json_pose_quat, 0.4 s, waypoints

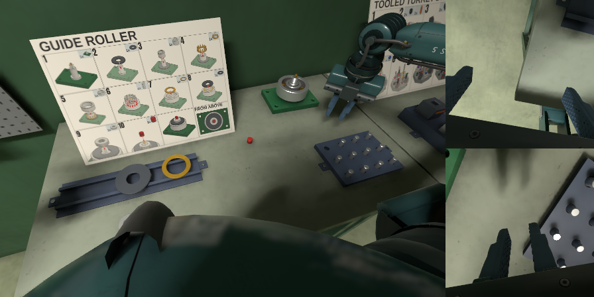R 421 -446 81, 3 -3 -100, -75 -66 0, 24. L 300 353 145, 0 0 -100, 0 -100 0, 110. Base. Head -17 52. Camera 102 -22 467, 59 -18 -78, -29 -96 0
{"right": {"position": [0.421, -0.446, 0.081], "rotation": [0.007, 0.911, -0.413, 0.018], "gripper": 0.024}, "left": {"position": [0.300, 0.353, 0.145], "rotation": [0.001, 1.000, 0.000, -0.001], "gripper": 0.110}, "base": [0.000, 0.000, 0.000], "head": [-0.299, 0.901]}

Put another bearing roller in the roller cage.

{"right": {"position": [0.360, -0.450, 0.060], "rotation": [0.002, 0.911, -0.412, 0.002]}, "left": {"position": [0.299, 0.353, 0.145], "rotation": [0.000, 1.000, 0.000, 0.000]}}
